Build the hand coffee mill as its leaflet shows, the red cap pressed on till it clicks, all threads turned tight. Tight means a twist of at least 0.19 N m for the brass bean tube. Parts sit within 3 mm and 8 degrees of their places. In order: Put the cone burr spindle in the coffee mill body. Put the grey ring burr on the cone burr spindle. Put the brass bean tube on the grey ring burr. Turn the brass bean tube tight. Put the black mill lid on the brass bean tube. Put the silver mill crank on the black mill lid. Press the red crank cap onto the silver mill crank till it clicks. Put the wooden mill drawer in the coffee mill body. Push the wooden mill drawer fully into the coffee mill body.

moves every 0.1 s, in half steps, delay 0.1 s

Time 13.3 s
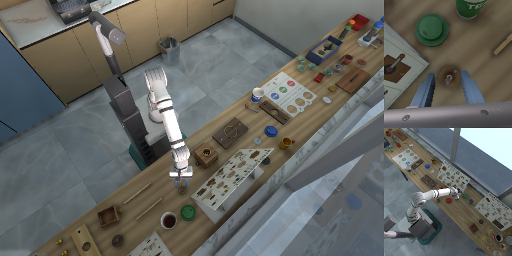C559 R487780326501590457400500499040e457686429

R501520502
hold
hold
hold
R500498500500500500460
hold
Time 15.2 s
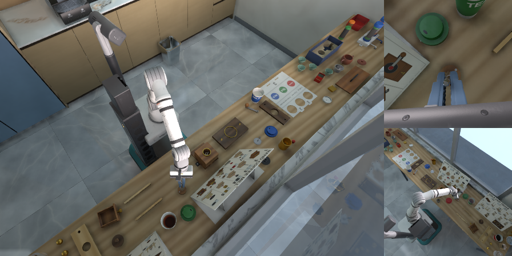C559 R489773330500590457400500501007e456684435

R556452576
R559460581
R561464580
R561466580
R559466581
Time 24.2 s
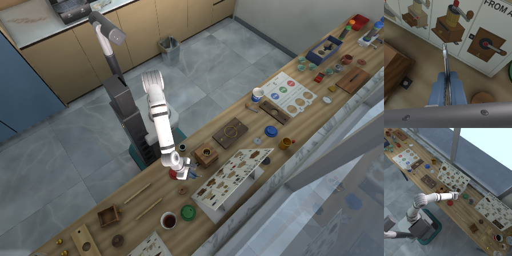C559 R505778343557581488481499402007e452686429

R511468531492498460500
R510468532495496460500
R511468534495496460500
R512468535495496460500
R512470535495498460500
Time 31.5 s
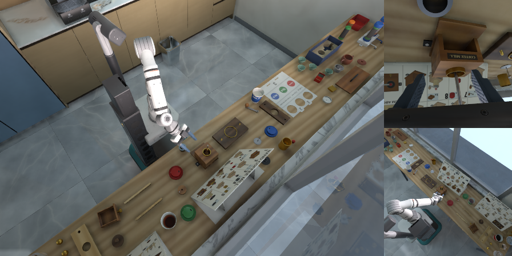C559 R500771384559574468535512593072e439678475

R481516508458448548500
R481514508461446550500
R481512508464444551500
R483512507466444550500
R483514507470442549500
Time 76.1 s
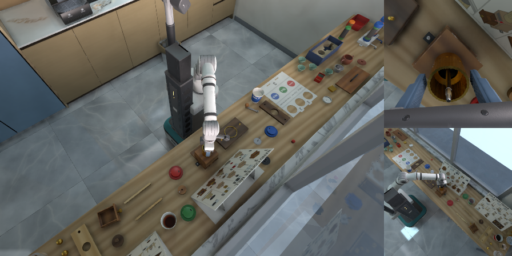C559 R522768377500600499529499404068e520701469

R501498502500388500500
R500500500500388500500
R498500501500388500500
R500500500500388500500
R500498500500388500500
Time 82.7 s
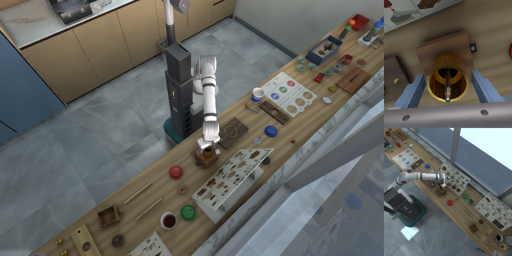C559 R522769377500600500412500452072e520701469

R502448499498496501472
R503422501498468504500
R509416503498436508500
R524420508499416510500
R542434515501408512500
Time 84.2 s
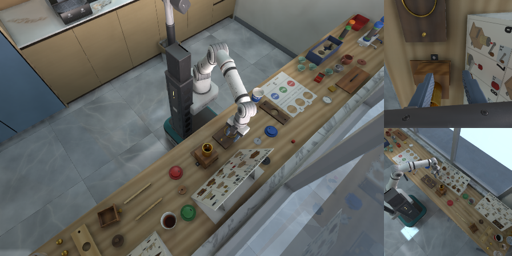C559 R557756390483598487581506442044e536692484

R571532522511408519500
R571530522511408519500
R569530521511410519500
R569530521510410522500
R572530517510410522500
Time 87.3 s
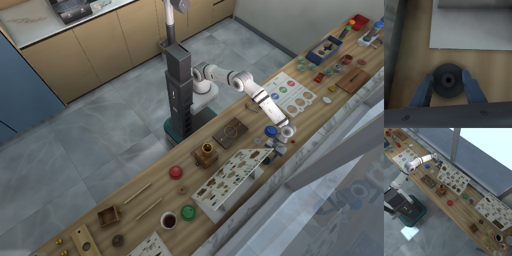C559 R611795371468586460423501564044e573728465

R500500500
hold
R500500500500500500460
R500500500500500500460
R500500500500500500460
R500500500500500500461
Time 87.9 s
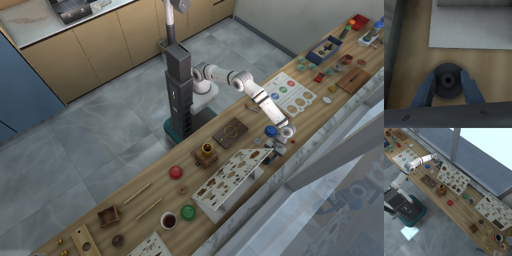C559 R611795371468586460423501564031e573728465

hold
hold
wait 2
R499478506500496500500
R495454513500490500500
R485430534500484500500
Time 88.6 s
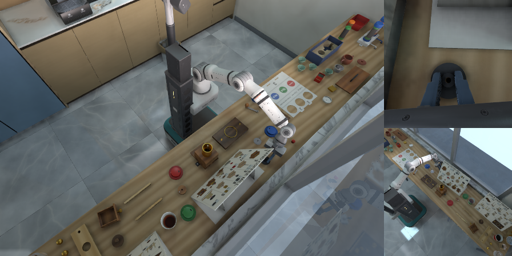C559 R611791372469586459421501562021e572725467

R476422557500478500500
R470420573500476500500
R463426581500476500500
R449436571501478502500
R431438559501482502500
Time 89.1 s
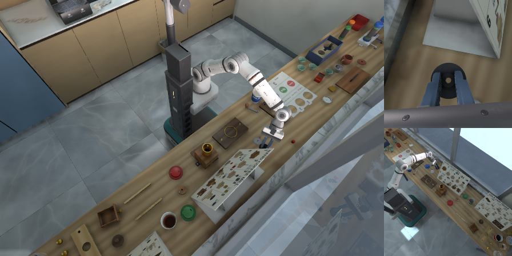C559 R604775388477585453411501546021e558699485

R411444536500486500500
R400450519500490500500
R392458505501494502500
R392462498501496502500
R391466492
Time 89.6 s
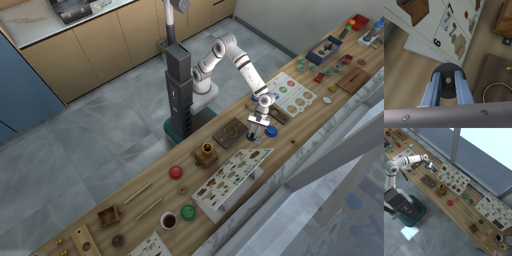C559 R580762394481585451407501537021e541687498

R390468487500498500500
R390472483500498500500
R389472478500498500500
R389474478
R389474476
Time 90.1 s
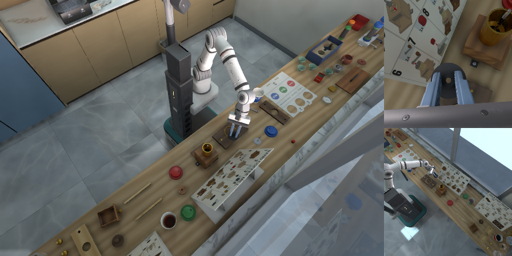C559 R549754390483586451406501535021e529683503

R391476474499498503500
R396478474
R416482479
R439488485500500500500
R468492492
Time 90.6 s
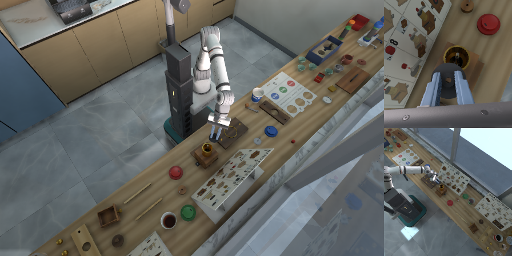C559 R527749385483585451406501534021e523682503

hold
hold
hold
hold
R494502484
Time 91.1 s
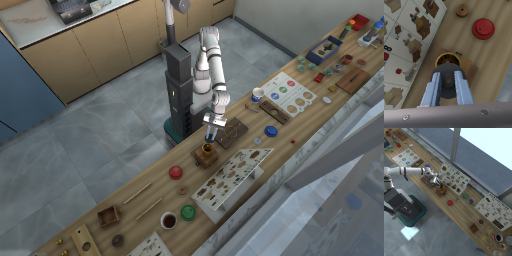C559 R524749384483585451406501534021e522682503

R490504468
R486512458
R488518465
R493524478
R497530492
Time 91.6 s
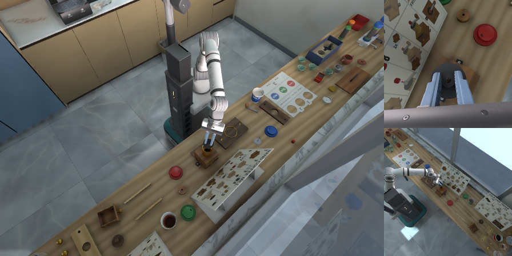C559 R522752376483586451406500534021e522685495

R500532500
R501534502
R500532500
R501528502
R500516500
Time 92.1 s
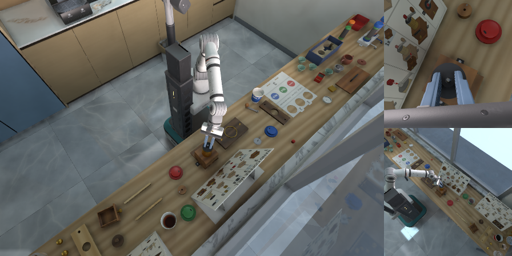C559 R522760376483585451406500534021e523686493

hold
hold
R500502500500500500517
hold
hold
hold
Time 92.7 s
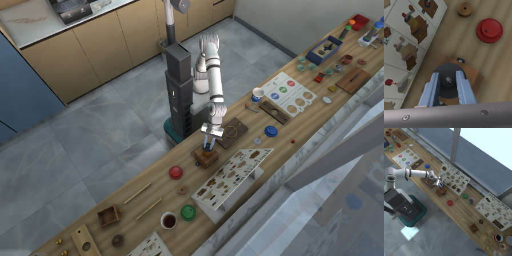C559 R522761376483585451406501534034e523686493

R498502501
hold
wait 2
R500480500
R503458505502502499505
R525446522505516489500
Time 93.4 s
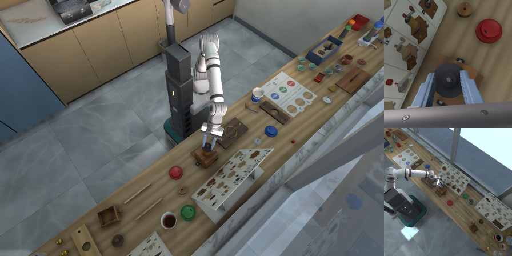C559 R522757376483586451406501534038e522686494

R549456544508530480500
R570484561511538473500
R580512572514542474500
R583530577517544474500
R586532577516544477500
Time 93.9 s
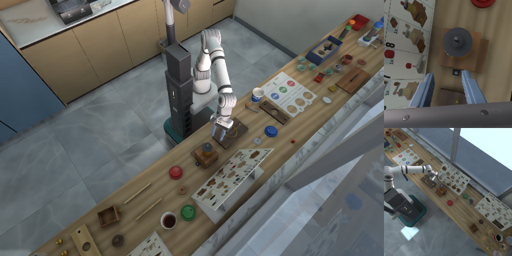C559 R541756393488594467426514566042e526683500

R584532578515542480500
R584534578518542483500
R583534577518544488500
R581532578518544490500
R581532578517542493500
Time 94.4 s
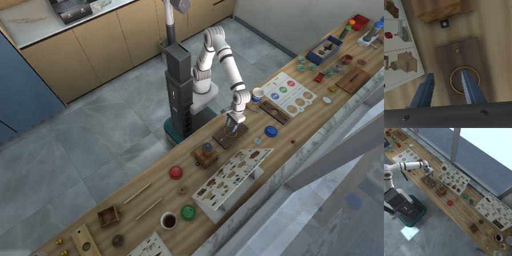C559 R562764413490598484458510590042e531683504

R581532578518542498500
R582532575517542500500
R582532575514542503500
R580532576513540505500
R579532577512540511500
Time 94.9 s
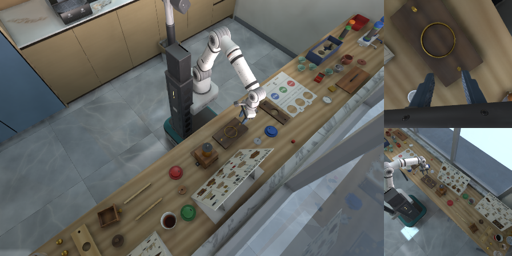C559 R580771431486599500489499599042e539685503

R579532574511540512500
R577530576508540516500
R577530576507538517500
R579530574503538519500
R576530574500538522500
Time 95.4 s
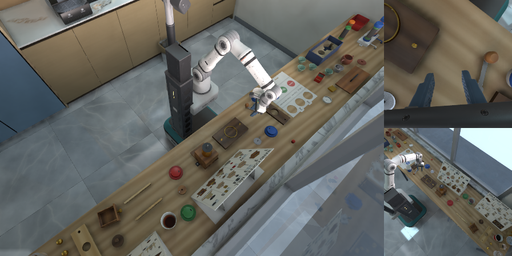C559 R602780452472595514528494596042e553689501

R571528570498536523500
R557522556499528520500
R540516538499520513500
R521508520500510507500
hold
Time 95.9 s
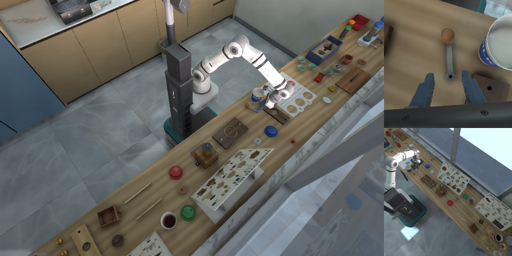C559 R613784462463591519545500589042e565696500

R500500500500500500500
hold
R500502500
R499516498
R497534499
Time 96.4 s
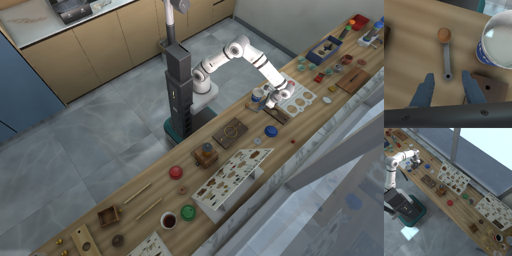C559 R613785462463591519545500589042e566696500

R496552498
R497560499
R497552499
R498538501
R500518500
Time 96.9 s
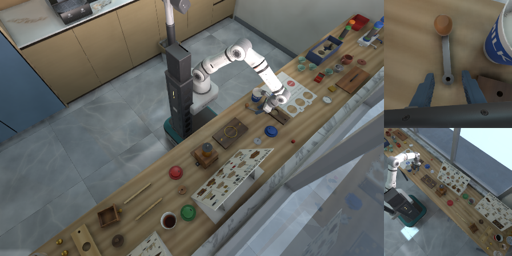C559 R612798462463591519545500589042e569699497

R500506500
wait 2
R500500500500500500460
R500500500500500500460
R500500500500500500460
R500500500500500500463
hold
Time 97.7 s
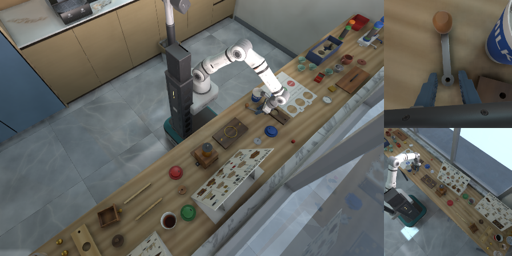C559 R612799462463591519545500589020e569699497

hold
hold
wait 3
R498480497500494500500
R494456492500488500500
R480430482500480500500
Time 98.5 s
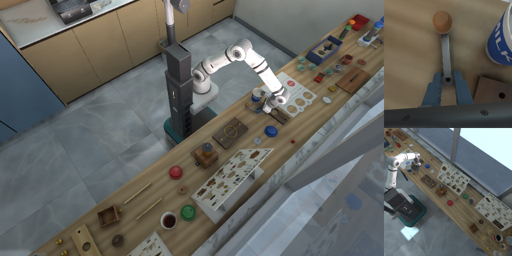C559 R612795462462591517542500591019e568698498

R465420466500474500500
R444424449500472500500
R431438438498474501500
R424450430499478503500
R423458429499480503500
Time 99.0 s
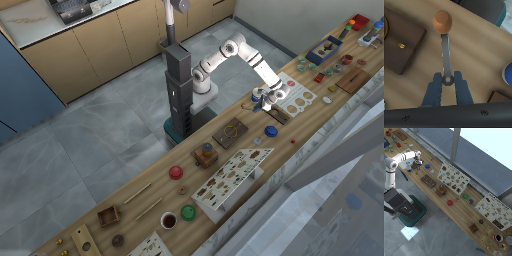C559 R596777447459591508519500598019e557691500

R421460426501480502500
R421462426500478500500
R422460427498478501500
R422462427498478501500
R422462427498478501500
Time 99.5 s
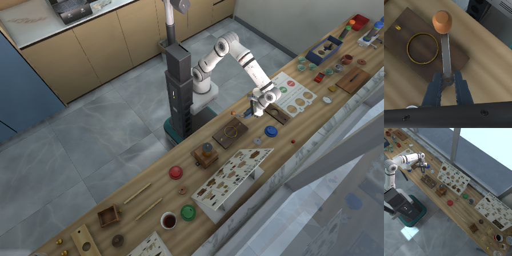C559 R578768430459591501502500600019e547688498

R421462426498478501500
R422460427498478501500
R422460427499478503500
R422462427499476503500
R422462427498476501500
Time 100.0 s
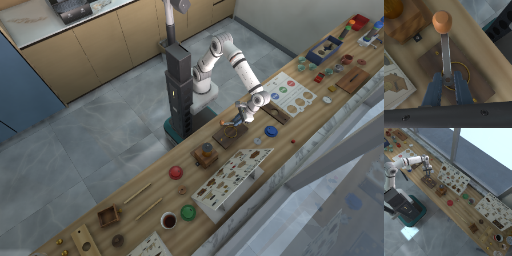C559 R558758412459591492482500598019e539687495

R422462427500476500500
R422460427500474500500
R424462426498472501500
R424462426498472501500
R422464427498472501500
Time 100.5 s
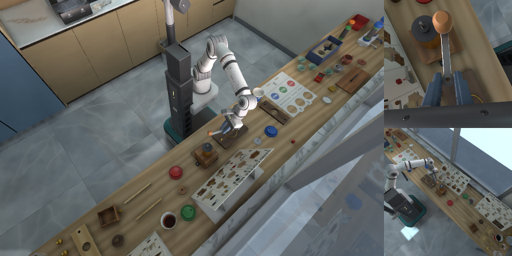C559 R536747391462591482458500591019e532688490

R424470426498472501500
R427494431498472501500
R437522439498472501500
R459540460498474501500
R483540482500480500500
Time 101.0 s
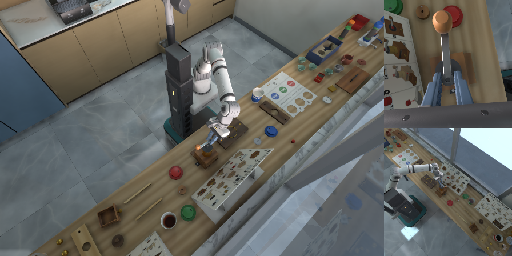C559 R521749377467591474439501579019e526691483

R499526498
R501510502500496500500
hold
hold
R502508499
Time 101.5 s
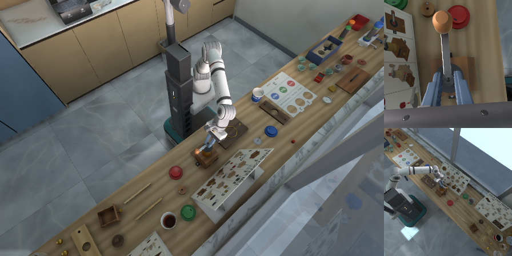C559 R521752377468591472435501576019e526691484

R503516501500502500500
R501522502
R501522502
R500520500
R500518500
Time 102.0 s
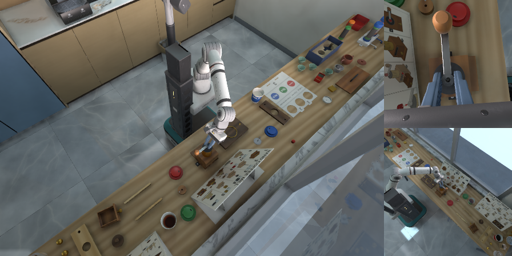C559 R521758377468591472436501577019e526691483

R500512500
hold
hold
R501498502500500500515
hold
hold
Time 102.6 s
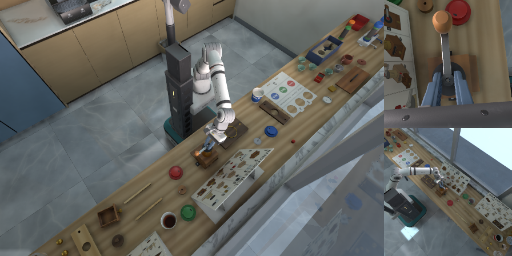C559 R521759377468591472436501577023e526691483

R500500500
hold
hold
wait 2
R502476499500498500511
R510454501500496500500
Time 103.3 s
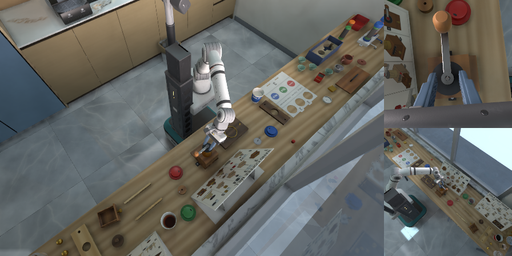C559 R521759377468591472436501577034e526691483

R544454509500486500500
R583474516500474500500
R609498518500468500500
R614514519500466500500
R615524521500464500500
